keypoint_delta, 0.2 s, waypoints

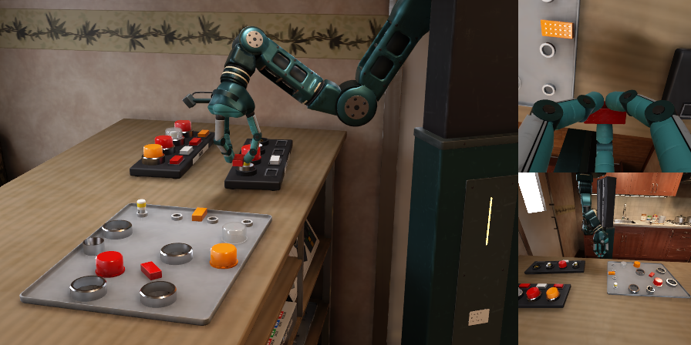R -60 440 1461, 1 100 -1, 57 0 82, 18, tips 0 -10 153, 9 5 153, -27 16 156. Base. Camera 1405, 0 31 95, 100 1 0

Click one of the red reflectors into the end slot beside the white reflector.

R521510549499500507497500497t500500499i500500500m502498499 B500500500
